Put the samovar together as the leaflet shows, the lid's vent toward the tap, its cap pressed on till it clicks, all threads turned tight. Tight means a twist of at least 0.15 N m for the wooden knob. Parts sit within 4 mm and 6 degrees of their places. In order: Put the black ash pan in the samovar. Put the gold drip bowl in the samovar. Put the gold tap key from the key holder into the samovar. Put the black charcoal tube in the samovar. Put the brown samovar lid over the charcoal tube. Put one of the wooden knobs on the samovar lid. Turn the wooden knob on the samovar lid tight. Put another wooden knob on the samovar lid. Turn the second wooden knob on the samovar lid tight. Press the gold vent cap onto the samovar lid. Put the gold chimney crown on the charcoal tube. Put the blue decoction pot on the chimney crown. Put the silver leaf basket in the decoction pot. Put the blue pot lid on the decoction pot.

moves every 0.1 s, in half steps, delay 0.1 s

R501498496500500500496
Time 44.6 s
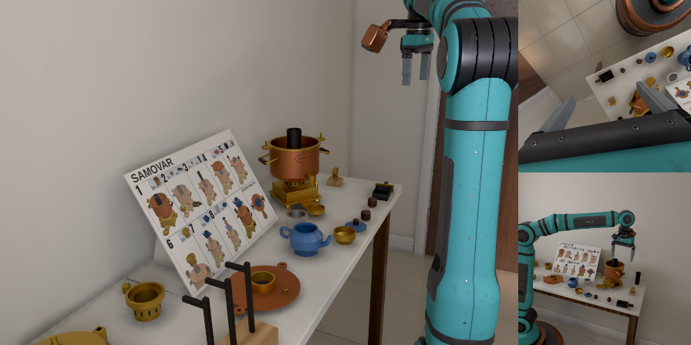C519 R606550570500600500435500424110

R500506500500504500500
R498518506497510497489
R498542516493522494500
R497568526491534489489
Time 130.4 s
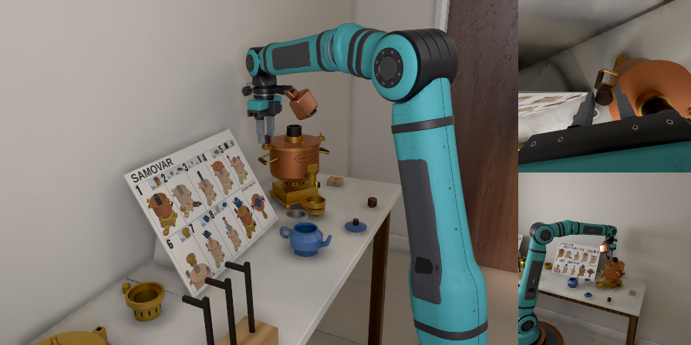C519 R499590574500600500560500580035

R501498496500416500500
R501498496500382500500
R501496498500368500500
R501496498502366501500
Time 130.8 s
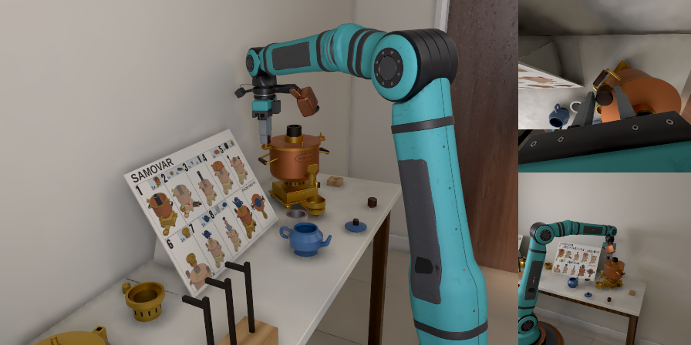C519 R499590574500600499500501600035

R501496498502366501500
R501498496502366501500
R501498496502364501500
R499498498502364501500
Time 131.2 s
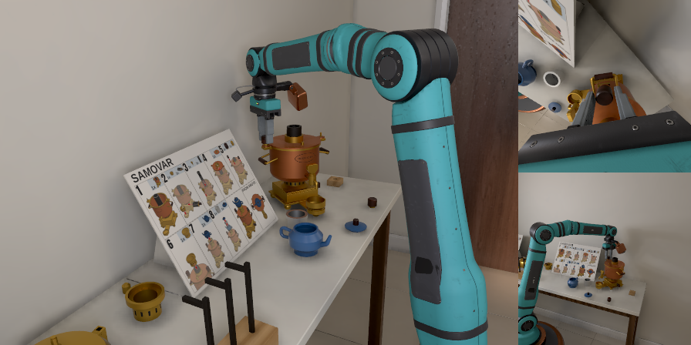C519 R499590574500600500438500578035

R501496498502364501500
R501496498500366500500
R501496498500374500500
R501498496500408500500
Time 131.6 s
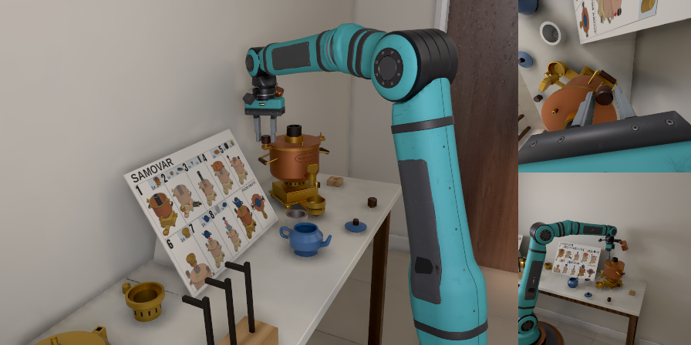C519 R499590574500600500400500505035

hold
hold
hold
R499496498
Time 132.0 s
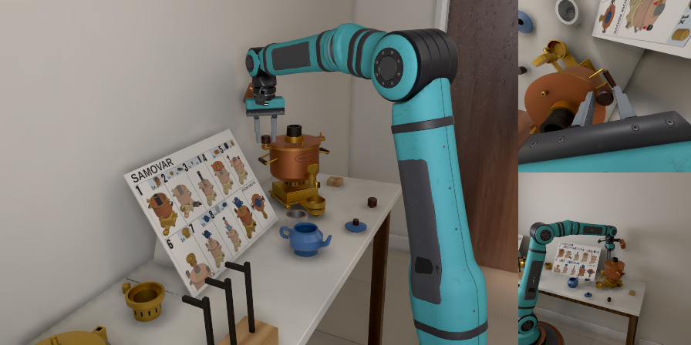C519 R499590574500600500400500491035

hold
hold
R501498498500500500489
hold
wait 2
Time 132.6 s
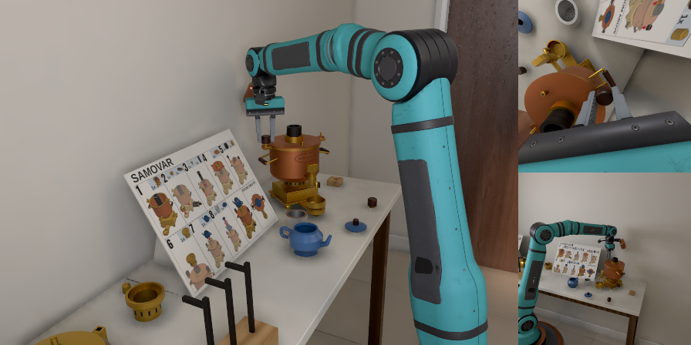C519 R499590574500600500400500491027

R501498498502506501500
R501498498502542501496
R501498498500584500500
R501498498500618500500
R501498498500630500500
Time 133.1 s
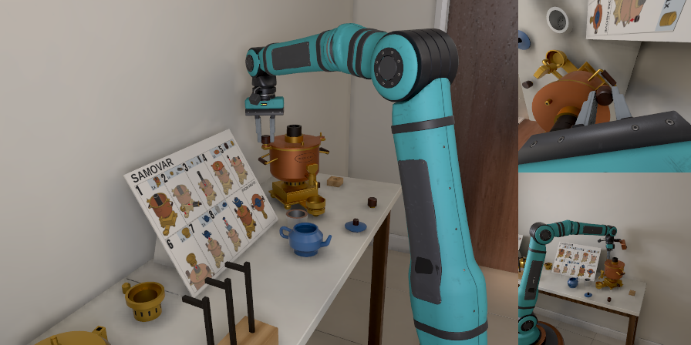C519 R499590574500600500404500527027

R501498498500634500500
R501498498500634500500
R501498498500634500500
R501498498500634500500
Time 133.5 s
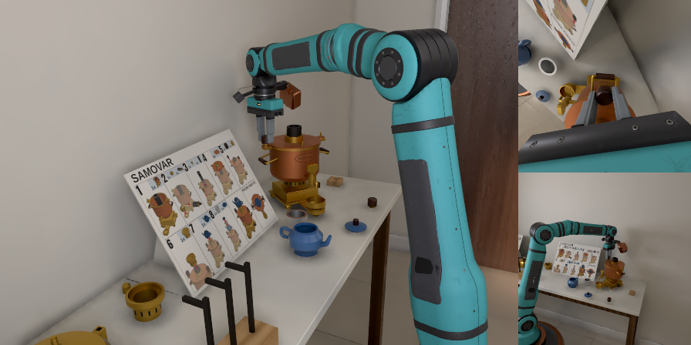C519 R499590574500600500449500586027

R501496498500634500500
R501496498500636500500
R501496498500636500500
R501496498500628500510
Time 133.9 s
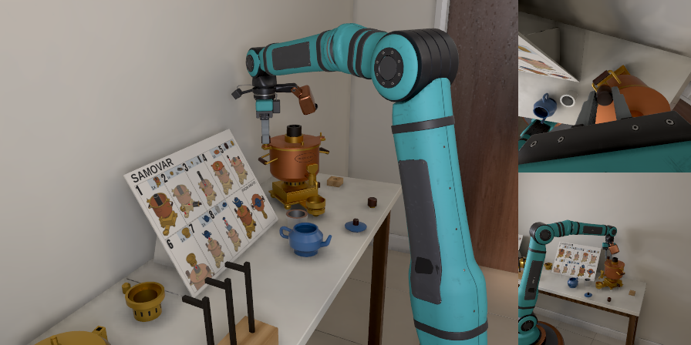C519 R499590574500600500533500594027

R501496498500592500508
R501496498500550500500
hold
R499498498500496500500
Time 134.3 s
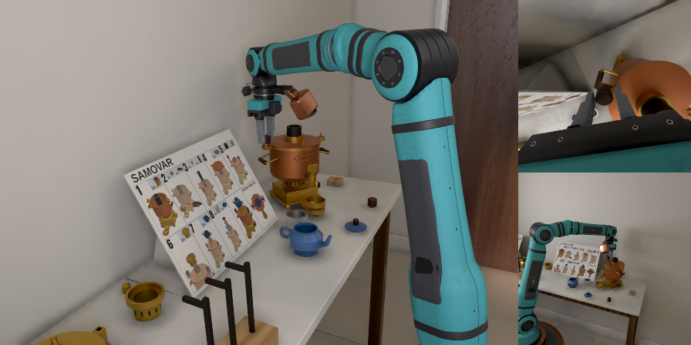C519 R499590574500600500560500580035

R499498496500458500500
R499498496500416500500
R501498496500382500500
R501496498500368500500
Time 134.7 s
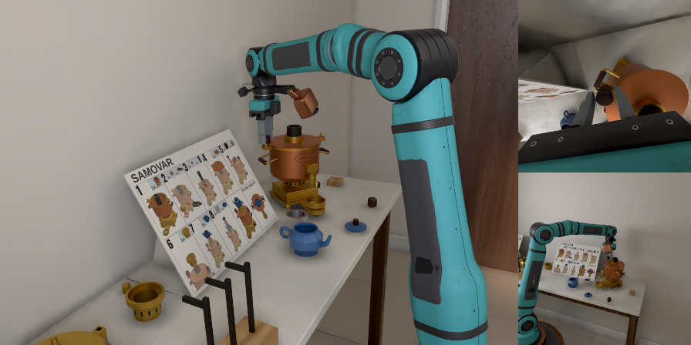C519 R499590574500600500519500598035

R501496498500364500500
R501496498502364501500
R501498496502366501500
R501498496502366501500
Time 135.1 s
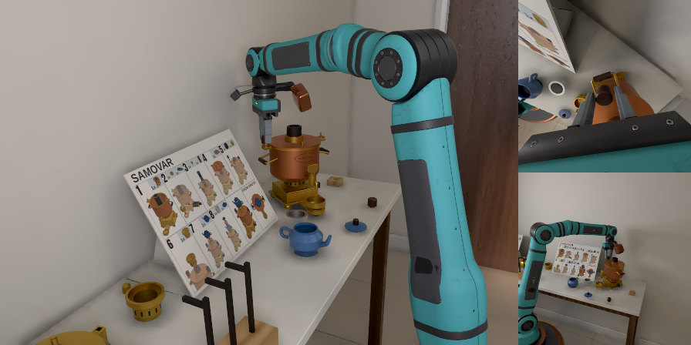C519 R499590574500600500453500588035

R501498496502366501500
R501496498502366501500
R501496498502366501500
R501496498500372500500
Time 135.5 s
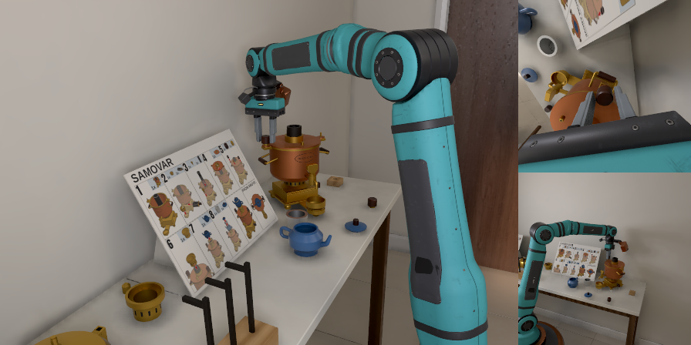C519 R499590574500600500403500523035

R501498498500408500500
R501498498500448500500
hold
R501496496502496501489
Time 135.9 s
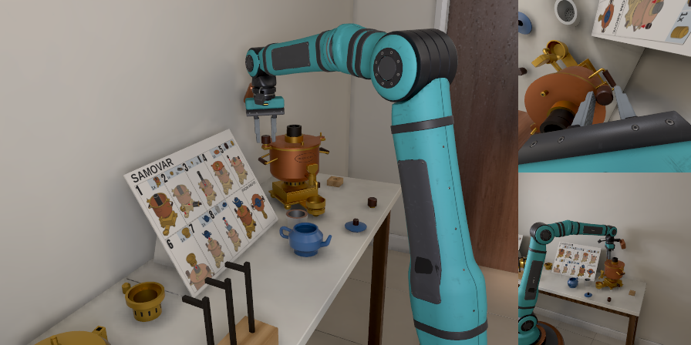C519 R499590574500600500400500491035

hold
hold
hold
R501496496500508500496
R501496496500544500500
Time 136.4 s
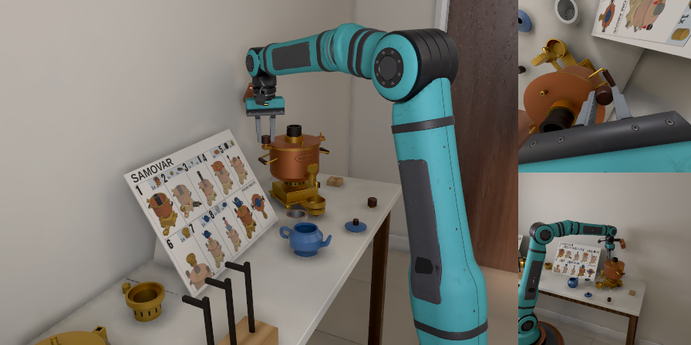C519 R499590574500600500400500493027

R501496496500586500500
R501496496500618500500
R501496496500632500500
R499496496500634500500
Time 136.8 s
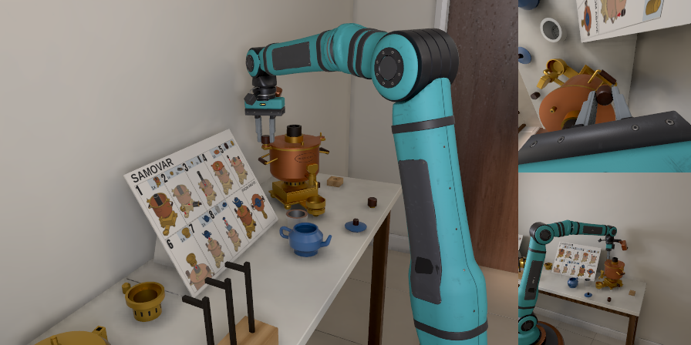C519 R499590574500600500410500544027

R499496498500636500500
R499496498500636500500
R499496498500636500500
R499496498499636502500
